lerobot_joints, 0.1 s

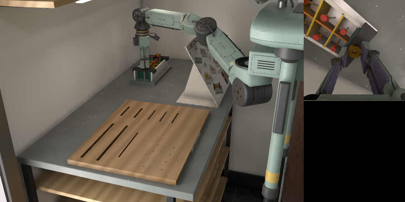R joints 47 115 -114 45 -56 93 130, 826 -298 103, 0 0 -100, -68 73 0, 28. Torso joints 613. Base. Camera 1 1218 690, 42 -81 -42, -89 -45 -3
{"j1.pos": 47.4, "j2.pos": 115.3, "j3.pos": -114.1, "j4.pos": 44.5, "j5.pos": -55.8, "j6.pos": 92.5, "j7.pos": 129.8, "grip.pos": 23, "t1.pos": 613.4, "forward.pos": 0.0, "left.pos": 0.0, "turn_left.pos": 0.0}

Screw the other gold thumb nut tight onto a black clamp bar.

{"j1.pos": 46.8, "j2.pos": 116.1, "j3.pos": -116.7, "j4.pos": 44.3, "j5.pos": -53.5, "j6.pos": 91.9, "j7.pos": 156.7, "grip.pos": 0, "t1.pos": 613.4, "forward.pos": -0.2, "left.pos": 0.0, "turn_left.pos": 0.0}
